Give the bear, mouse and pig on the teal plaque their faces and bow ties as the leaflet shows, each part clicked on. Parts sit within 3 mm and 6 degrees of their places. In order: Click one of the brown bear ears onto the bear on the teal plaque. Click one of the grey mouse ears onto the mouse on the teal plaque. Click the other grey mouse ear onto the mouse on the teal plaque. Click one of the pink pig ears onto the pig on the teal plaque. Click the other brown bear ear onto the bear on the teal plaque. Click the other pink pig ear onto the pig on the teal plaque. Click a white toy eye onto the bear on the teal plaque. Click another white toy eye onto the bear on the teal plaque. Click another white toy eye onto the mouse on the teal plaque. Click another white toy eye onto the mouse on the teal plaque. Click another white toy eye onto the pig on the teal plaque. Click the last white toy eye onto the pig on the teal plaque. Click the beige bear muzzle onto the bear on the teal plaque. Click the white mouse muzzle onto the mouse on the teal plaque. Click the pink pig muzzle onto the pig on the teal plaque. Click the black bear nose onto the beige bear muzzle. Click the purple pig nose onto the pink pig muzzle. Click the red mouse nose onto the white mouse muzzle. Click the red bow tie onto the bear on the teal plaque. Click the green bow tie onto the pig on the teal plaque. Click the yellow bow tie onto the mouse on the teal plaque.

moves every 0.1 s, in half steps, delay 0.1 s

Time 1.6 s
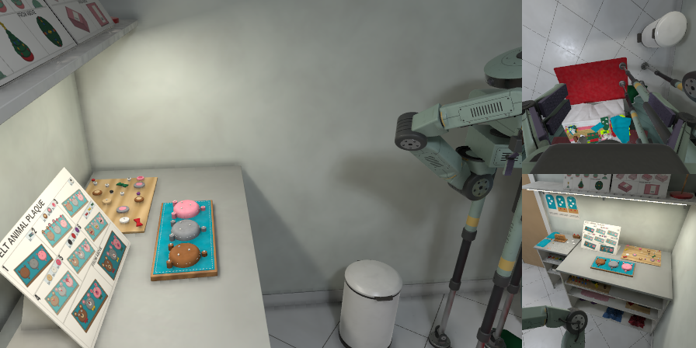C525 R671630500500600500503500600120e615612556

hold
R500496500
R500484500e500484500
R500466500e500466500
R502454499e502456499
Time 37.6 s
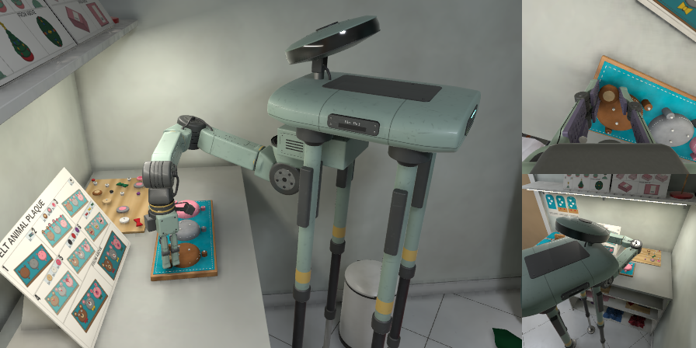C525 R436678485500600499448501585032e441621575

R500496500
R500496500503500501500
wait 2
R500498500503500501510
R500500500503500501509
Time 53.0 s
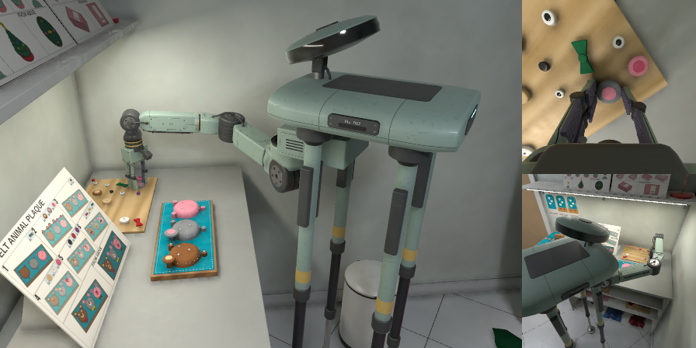C525 R382684611500600500557500582042e472631618

hold
hold
hold
R500486500
R502468499
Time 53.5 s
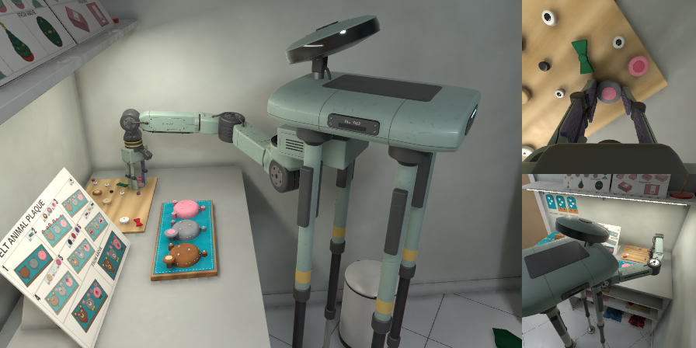C525 R382684611500600500557500582041e472631618

R507442488
R516424474
R533424450
R547442428
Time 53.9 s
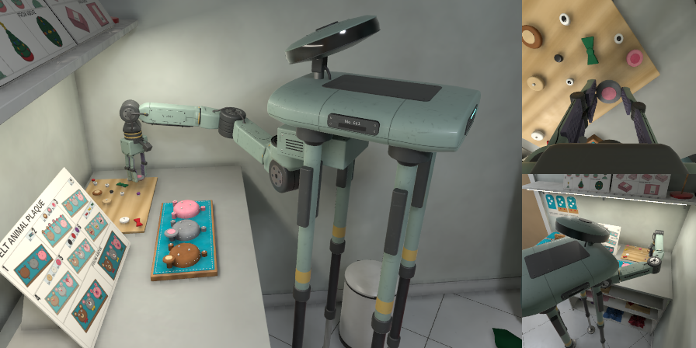C525 R384673608500600500557500582041e473626618

R555464413
R558480409
R561492407
R562498405
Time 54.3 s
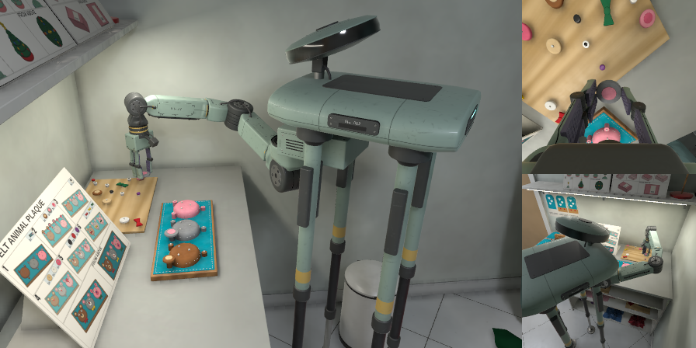C525 R395664590499600501557500582041e479620620

R560500405
R560500404
R560502405
R560502405
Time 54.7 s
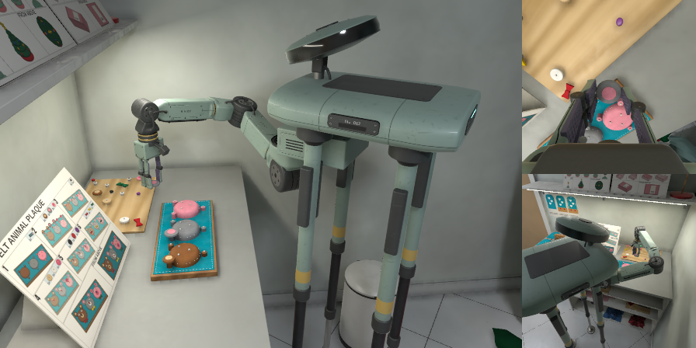C525 R410663567499600501557500582041e481617620

R560504404
R560508404
R558514409
R550522422
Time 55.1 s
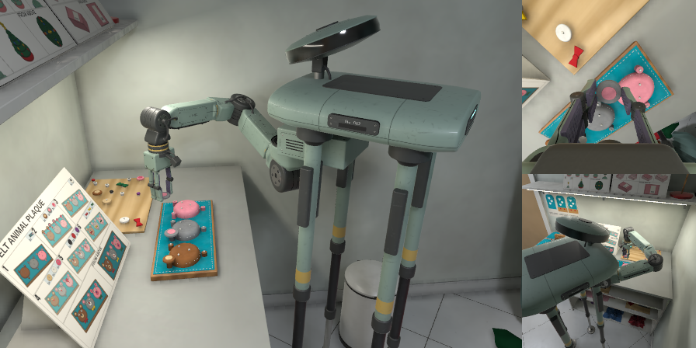C525 R423665547500600501557500582041e477614617

R534526447
R515524472
R505514488
hold
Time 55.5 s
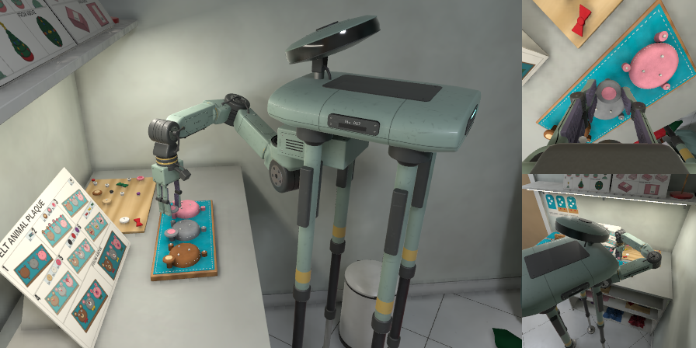C525 R429670537500600500557500582041e474615615

R500502500
hold
hold
hold
R500512500
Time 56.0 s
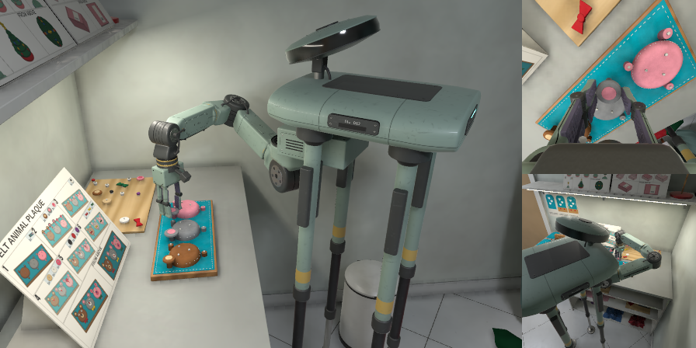C525 R429670537500600500557500582041e474615615

R500524500
R500526500
R500518500
R500514500
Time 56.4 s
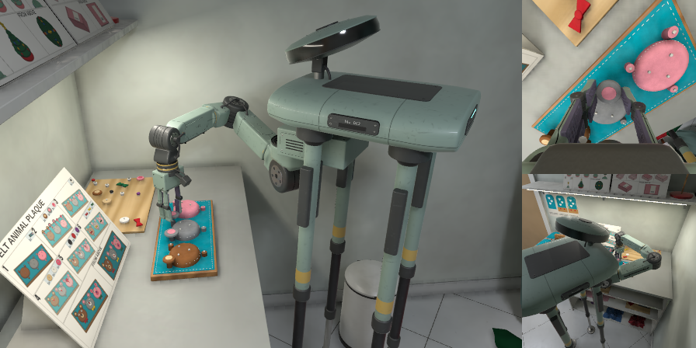C525 R429674537500600500557500582041e474617616

R500512500
R500512500
R500516500
R500518500
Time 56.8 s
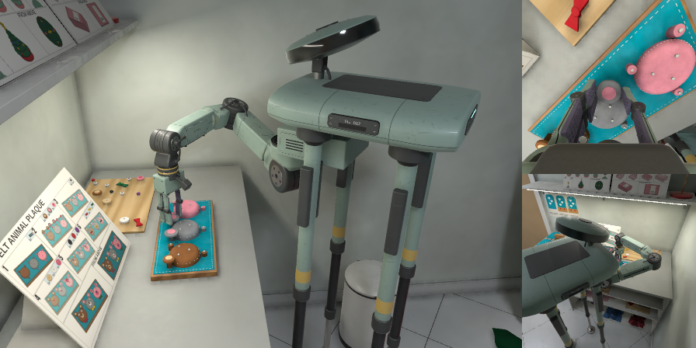C525 R429677537500600500557500582041e473618616

R500524500
R500524500
hold
hold
R500510500
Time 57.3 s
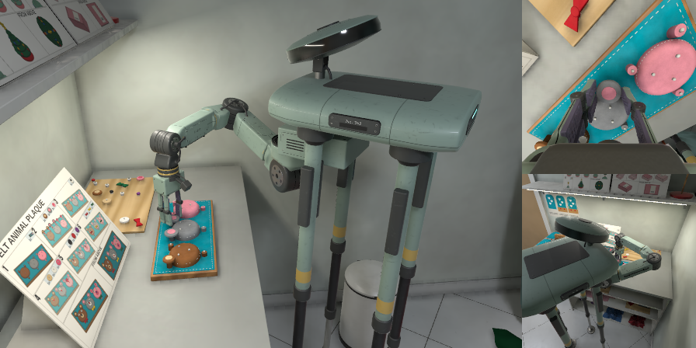C525 R429677537500600500557500582041e473618616

R500500500
R500496500
hold
hold
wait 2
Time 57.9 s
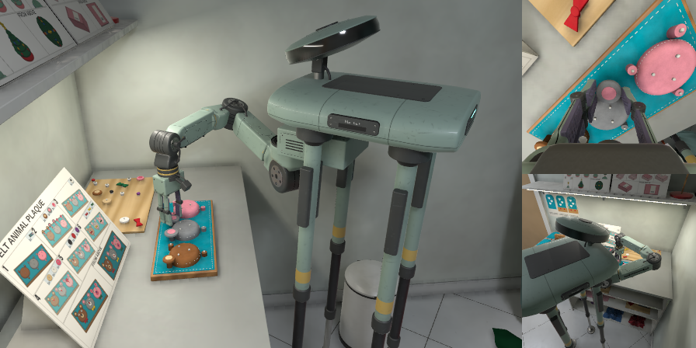C525 R429677537500600500557500582041e473618616

R500498500500500500510
R500500500500500500509
hold
hold
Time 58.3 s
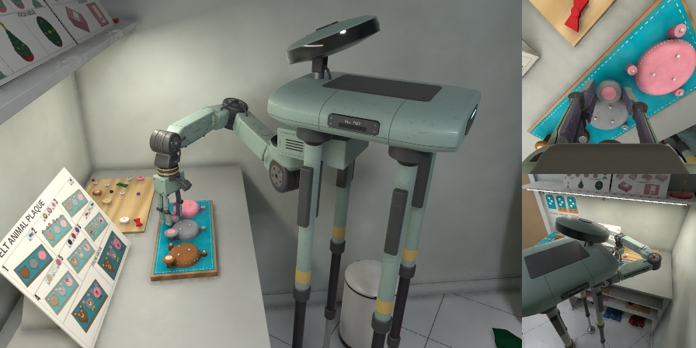C525 R429677537500600500557500582049e473618616

hold
R500498500
R500486500
R499472503500502500490
R488456521500508500500
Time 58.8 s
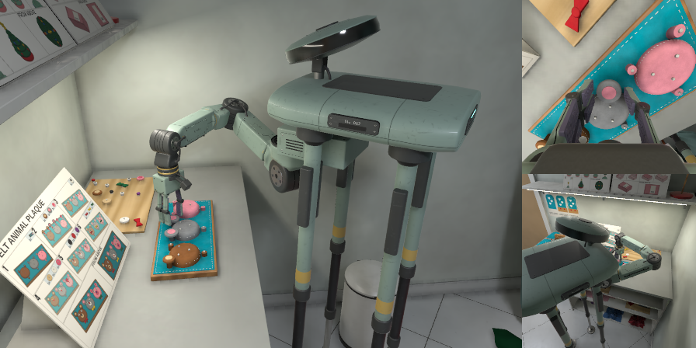C525 R429676537500600500557500582050e474618616

R473448545500516500500
R460460569500520500500
R450478589500522500500
R446492598500524500500
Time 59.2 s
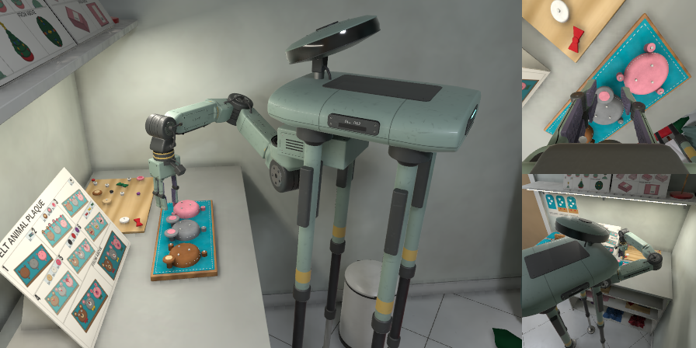C525 R423666548500600500566500575040e480615619

R444500599500524500500
R445504596502524499500
R442506600502526499500
R444506599503524501500
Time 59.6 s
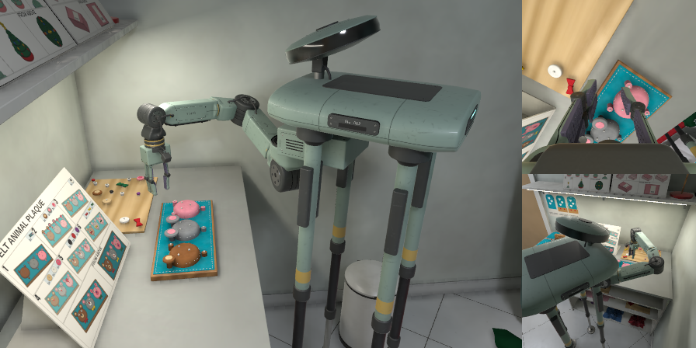C525 R412665567501600499578500563040e484617622

R445504596501522502500
R443504597501524502500
R445506596503524501500
R445508596503524501500
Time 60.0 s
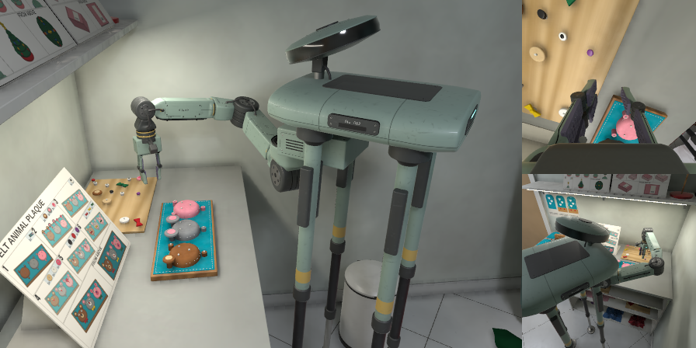C525 R399666591501600499589500546040e482619621

R443508597503524501500
R444512595501524502500
R445518592504524503500
R449528586504522503500
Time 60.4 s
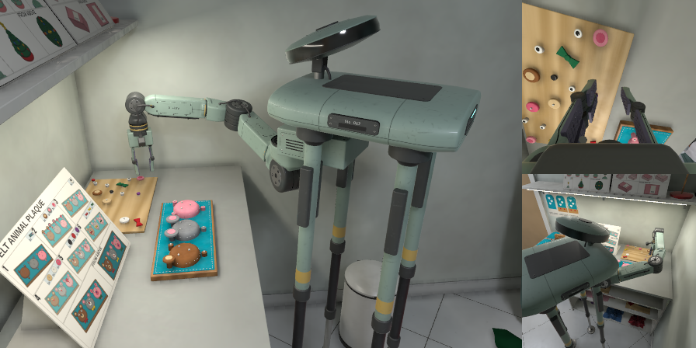C525 R387669613501600499596499529040e474622618

R458536568503518501500
R472536543501514502500
R486530518504508503500
R496516504504504503500
